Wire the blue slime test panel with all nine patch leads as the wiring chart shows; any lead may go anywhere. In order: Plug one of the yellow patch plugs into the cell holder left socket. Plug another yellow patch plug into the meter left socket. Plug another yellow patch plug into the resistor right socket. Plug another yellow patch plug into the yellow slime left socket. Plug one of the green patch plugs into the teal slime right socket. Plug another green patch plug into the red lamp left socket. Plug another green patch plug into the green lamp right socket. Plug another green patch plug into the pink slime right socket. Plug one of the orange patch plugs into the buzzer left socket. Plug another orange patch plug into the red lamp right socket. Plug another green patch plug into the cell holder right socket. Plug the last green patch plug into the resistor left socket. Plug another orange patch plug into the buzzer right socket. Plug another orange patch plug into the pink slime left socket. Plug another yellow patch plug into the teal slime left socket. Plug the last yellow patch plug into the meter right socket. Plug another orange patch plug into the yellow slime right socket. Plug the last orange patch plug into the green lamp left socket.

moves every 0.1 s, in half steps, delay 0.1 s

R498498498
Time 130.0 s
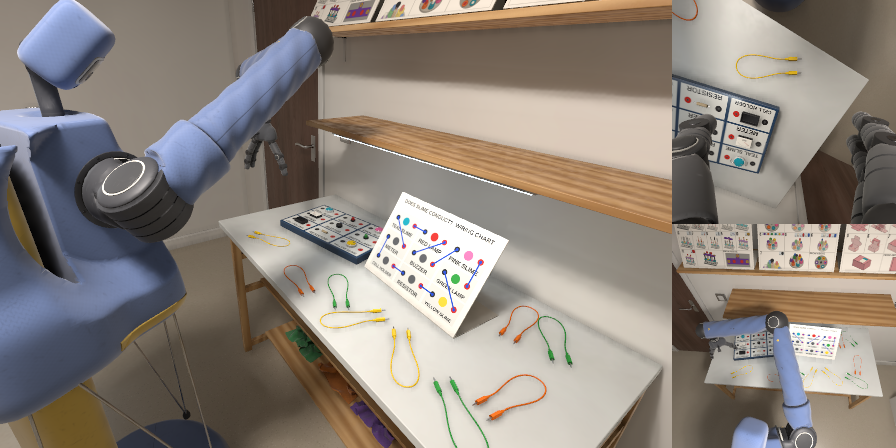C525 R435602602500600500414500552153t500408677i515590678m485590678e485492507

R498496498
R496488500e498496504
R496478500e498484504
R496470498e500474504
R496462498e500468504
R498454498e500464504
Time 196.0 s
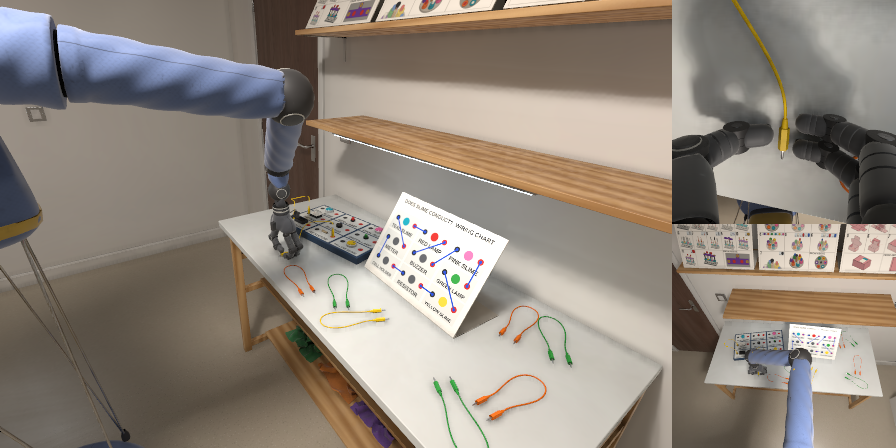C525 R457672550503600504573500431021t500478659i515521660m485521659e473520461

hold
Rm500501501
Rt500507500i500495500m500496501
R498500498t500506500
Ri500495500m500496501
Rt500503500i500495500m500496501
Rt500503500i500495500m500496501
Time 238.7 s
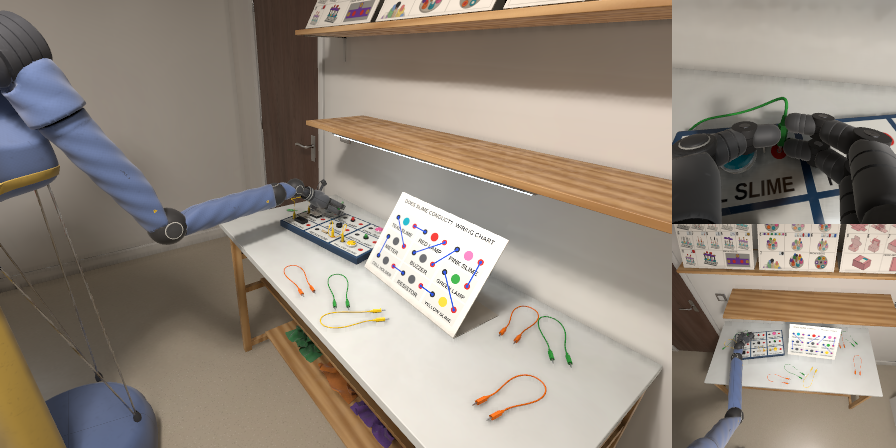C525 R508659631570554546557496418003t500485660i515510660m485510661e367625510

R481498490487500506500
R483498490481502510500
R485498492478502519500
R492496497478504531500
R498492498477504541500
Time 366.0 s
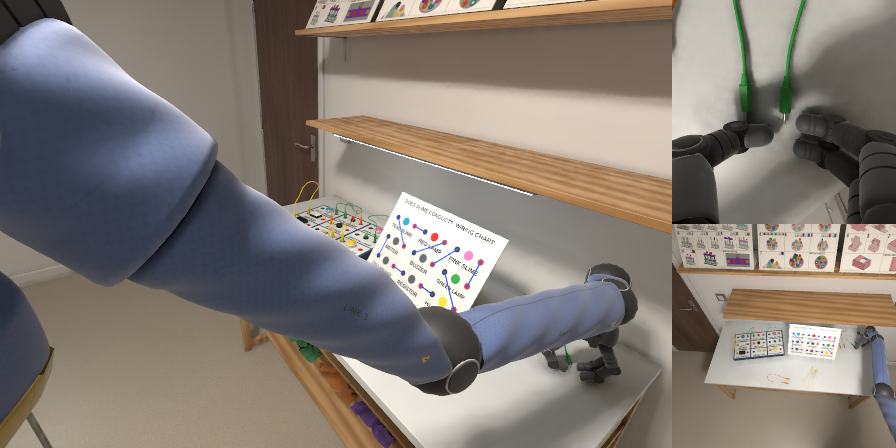C525 R647673409500600500594500467021t500478658i515521660m485521660e535593345

hold
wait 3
R496496500
R496494502
R498494504500502500500
R501494508
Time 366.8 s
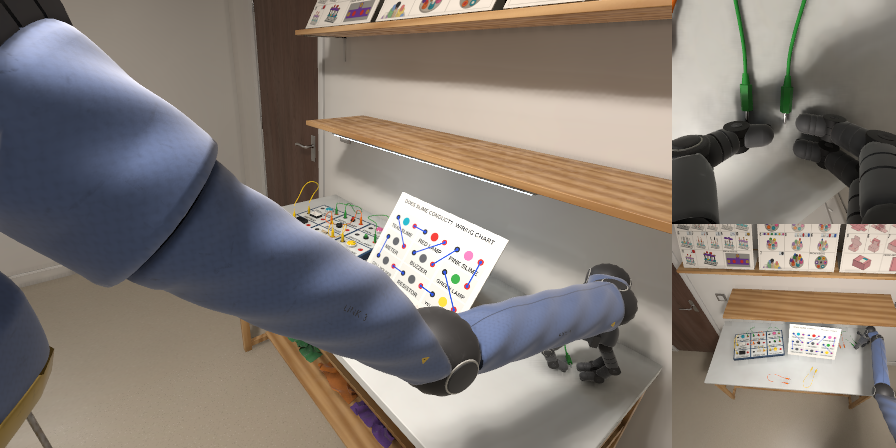C525 R647673409500600500594500467021t500478658i515521660m485521660e535593346

R502494514
R504494518
R504494518
R504494518
R502496518
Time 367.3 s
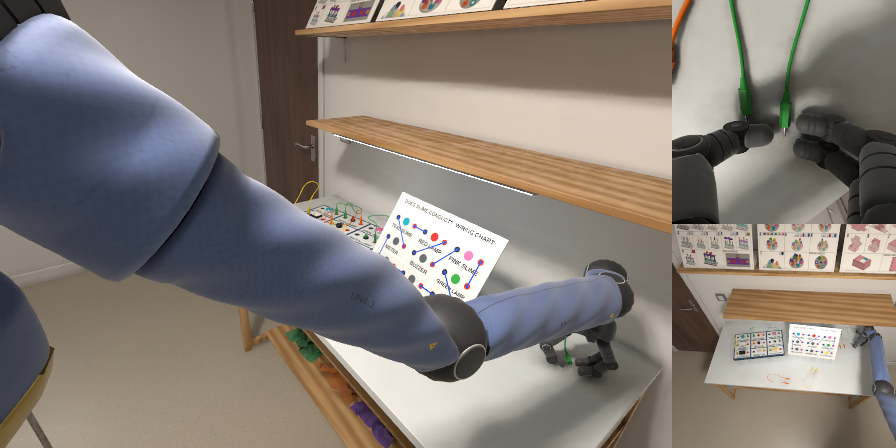C525 R649673413500600500594500466021t500478658i515521660m485521660e538589348

R504494518
R504494518
R504494518
R502496516
hold
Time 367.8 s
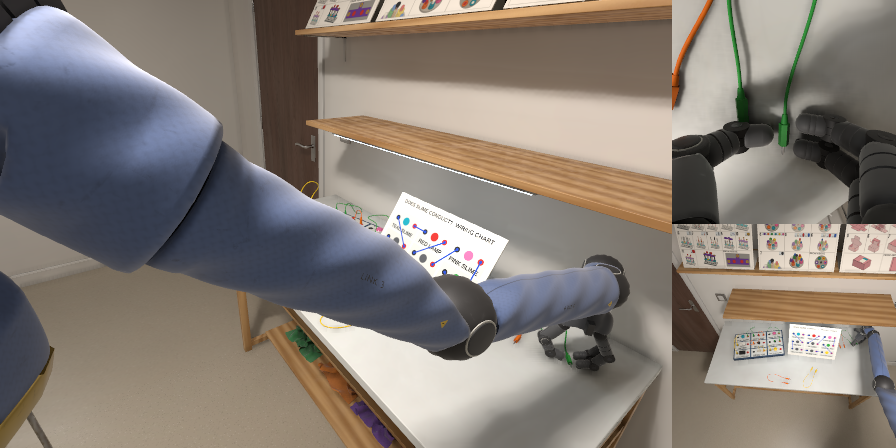C525 R651673419500600500594500466021t500478658i515521660m485521660e542581353

R496498502
R496498498
hold
hold
hold
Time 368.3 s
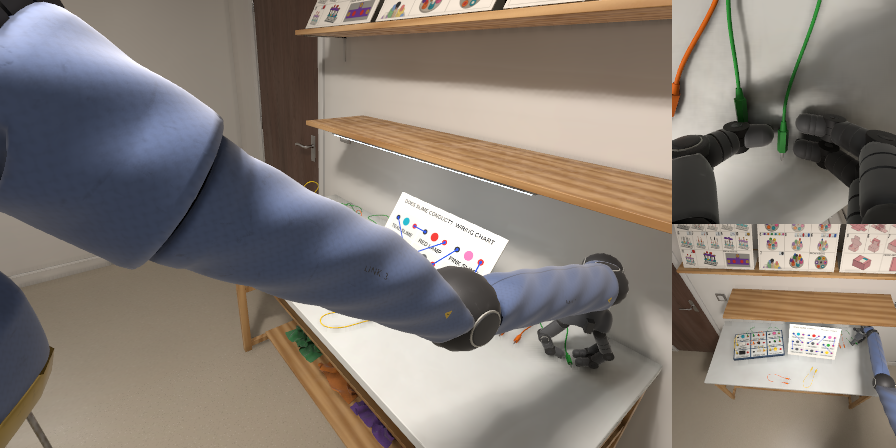C525 R651673420500600500594500466021t500478658i515521660m485521660e543581353

Rt500504500i500495500m500495500
hold
Rt500504500
Rt500503500i500495500m500495500
Rt500503500i500496500m500495500
Ri500496500
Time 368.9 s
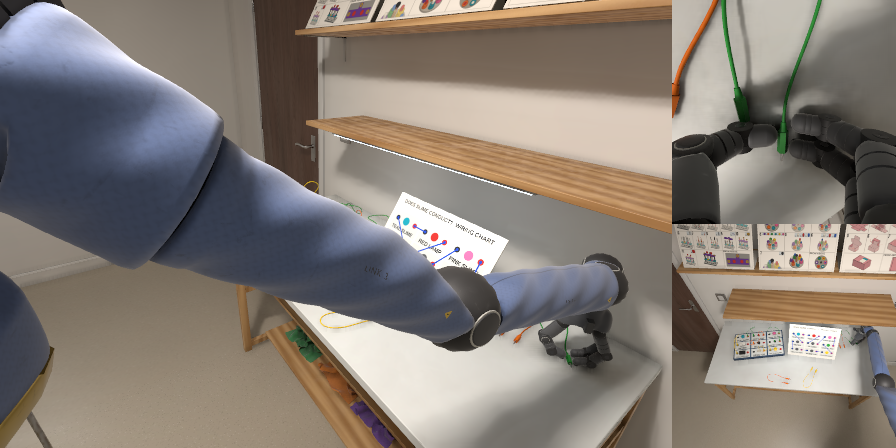C525 R651673420500600500594500466010t500482658i515515660m485515660e543581353

Rt500503500i500496500m500496500
Rt500504500i500496500m500496500
Rt500499500i500496500m500501500
Rt500501500i500499500m500499500
Rt500503499i500498499m500497499
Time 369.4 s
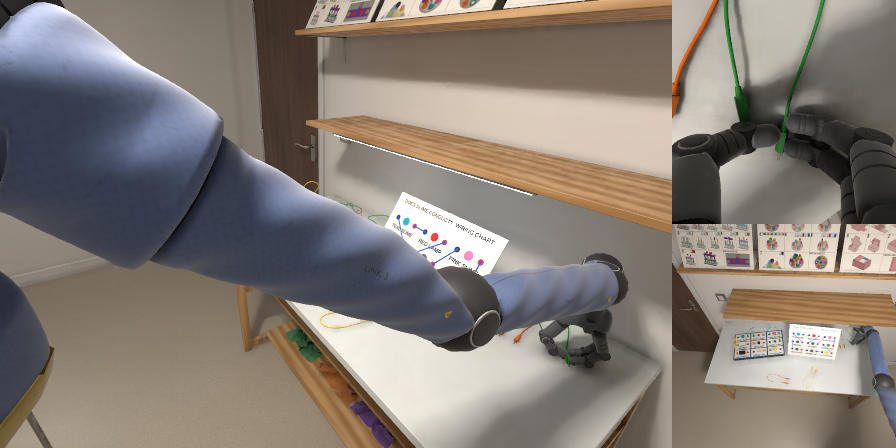C525 R651673420500600500594500466005t500484658i515511660m485512660e543581353

Rt500504499
hold
Ri500498499
hold
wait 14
R496488497
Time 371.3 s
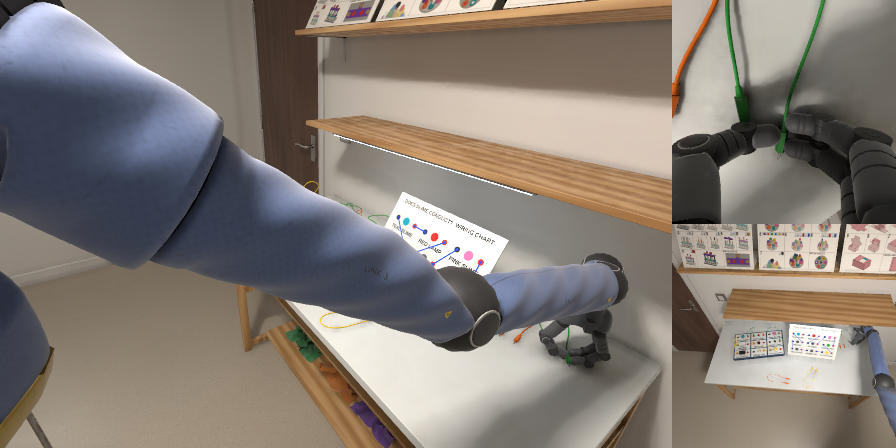C525 R651673420500600500594500466004t500485658i515511660m485511660e543581353

R494482497
R489470489503502496500
R481460480505508491500t500503499i500497499m500497499
R474450465509512487500t500504498
R470446455510516485500i500496498m500496498e443576459
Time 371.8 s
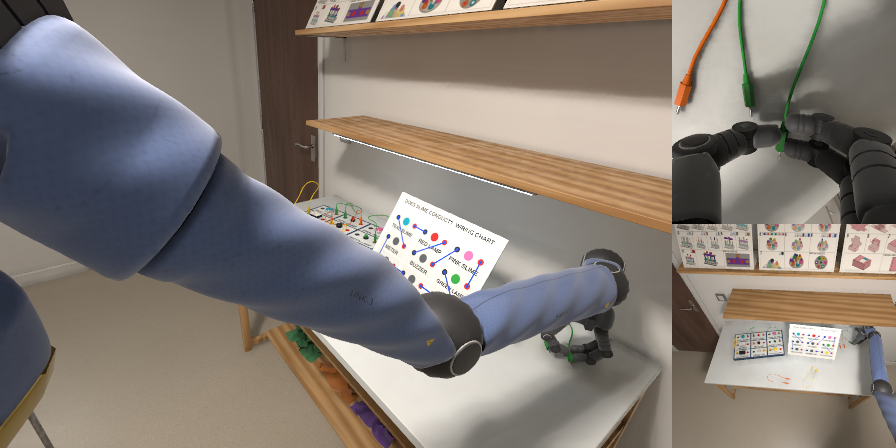C525 R649666416506600504592496461002t500486659i515510660m485510660e533595348

R467448444512518482500t500505497m500495498
R466450438516520480500
R462454432517522478500
R459442426521526475500
R454426419525530473500
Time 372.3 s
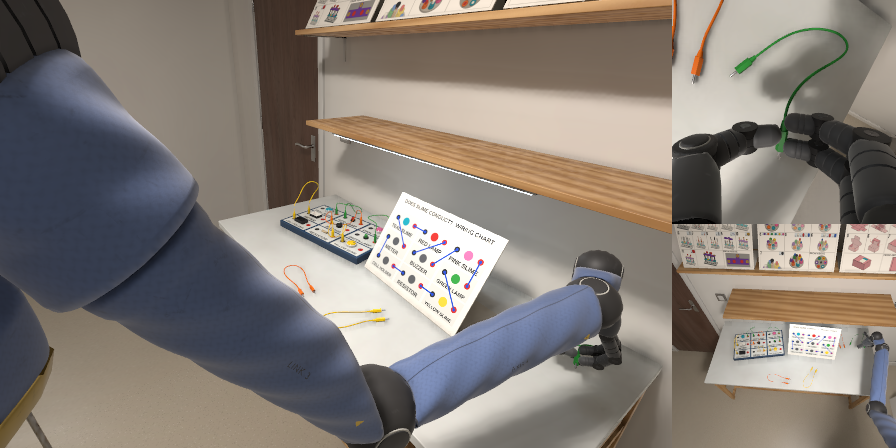C525 R640652399528595516581486442002t500486659i515510660m485510660e508618335

R455408423527530473500
R458396437525528477500
R466384452524524481500
R472376467522520483500
R475368475520520483500
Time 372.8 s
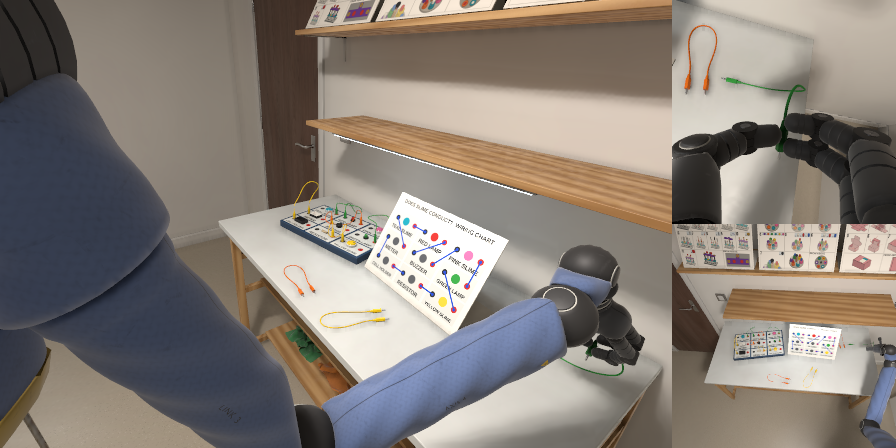C525 R631627385549583526563487423002t500486659i515510660m485510660e489628332

R475364477520520485500
R475364477520518485500
R478370481521516487500e503486540
R480384482517514488500e509484539
R484402484515510490500e510486535
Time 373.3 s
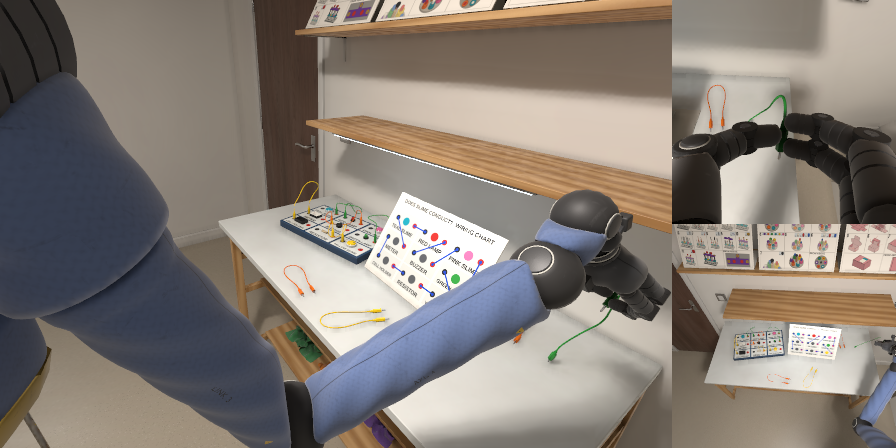C525 R625590379565569532547496412002t500486659i515510660m485510660e484626344

R486428488511508493500e507490525
R491448491509506495500e508492515
R495468493e508496501
hold
hold
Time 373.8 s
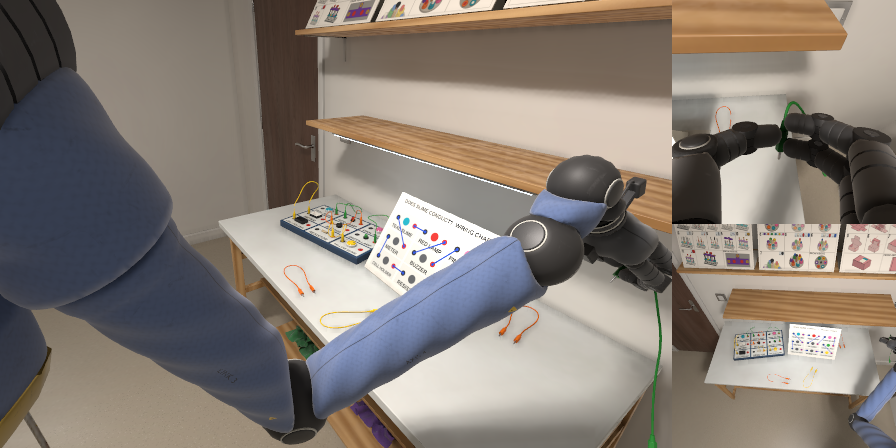C525 R623579377569564533543500410002t500486659i515510660m485510660e485624350

R498496498
hold
hold
B503502500
B511507500
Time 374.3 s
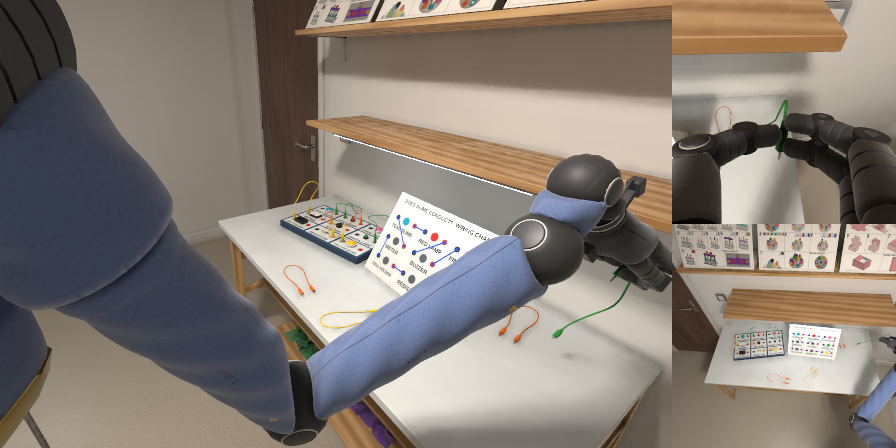C525 R623579378569564533544500410002t500486659i515510660m485510660e484624350

B523513500
B534520500
B543526500
B549529500
B551530500
